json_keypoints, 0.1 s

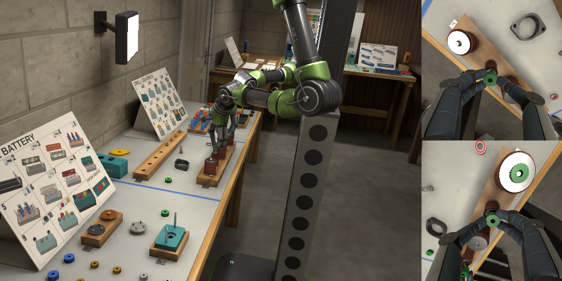R 244 -68 109, 0 0 -100, -84 -54 0, 15, tips 0 -16 145, 12 16 146, -12 15 146. L 242 89 116, 0 0 -100, 68 -74 0, 15, tips 0 16 144, 12 -16 146, -12 -16 146. Base. Camera -20 1394 648, 20 -91 -36, -97 -24 8
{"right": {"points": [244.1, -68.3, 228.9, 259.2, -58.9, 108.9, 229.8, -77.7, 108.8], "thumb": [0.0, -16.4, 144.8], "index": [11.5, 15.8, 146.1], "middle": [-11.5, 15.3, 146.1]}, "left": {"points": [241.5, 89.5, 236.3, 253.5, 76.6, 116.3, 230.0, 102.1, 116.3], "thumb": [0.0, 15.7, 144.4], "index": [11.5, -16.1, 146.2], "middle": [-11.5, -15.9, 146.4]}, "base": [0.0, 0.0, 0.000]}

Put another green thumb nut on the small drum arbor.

{"right": {"points": [244.0, -68.2, 228.8, 253.1, -62.7, 108.8, 236.0, -73.6, 108.7], "thumb": [0.0, -2.2, 139.5], "index": [11.5, 3.8, 141.6], "middle": [-11.5, 3.0, 141.7]}, "left": {"points": [241.5, 89.3, 230.1, 248.8, 81.8, 110.2, 234.9, 97.0, 110.1], "thumb": [0.0, 2.6, 139.4], "index": [11.5, -4.0, 141.4], "middle": [-11.5, -3.1, 141.5]}, "base": [0.1, 0.1, 0.000]}
